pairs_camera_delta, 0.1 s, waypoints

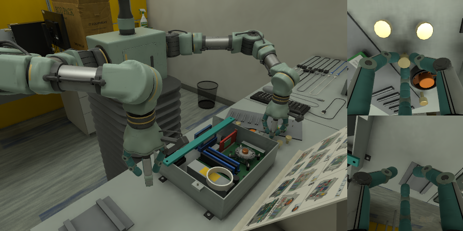R -64 142 556, 2 86 51, -75 36 -56, 32, tips 0 -24 146, 21 12 147, -21 12 147. L 414 73 952, 2 86 51, -43 47 -77, 20, tips 0 17 147, 17 -10 147, -14 -8 146. Base. Camera 587, -2 -86 -51

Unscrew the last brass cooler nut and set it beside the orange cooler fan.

R: position x=+60 y=-14 z=+42 rotation rx=+0.5 ry=+18.8 rz=+11.3 grip=+1 thumb thumb_x=+0 thumb_y=+0 thumb_z=+0 index index_x=+0 index_y=+0 index_z=-1 middle middle_x=+0 middle_y=+0 middle_z=+0 | L: position x=+0 y=+1 z=+1 rotation rx=+0.0 ry=+0.0 rz=+0.1 grip=+8 thumb thumb_x=+0 thumb_y=+5 thumb_z=+0 index index_x=+4 index_y=-2 index_z=+0 middle middle_x=-4 middle_y=-2 middle_z=+0 | base forward=+0 left=+1 turn_left=+0.0
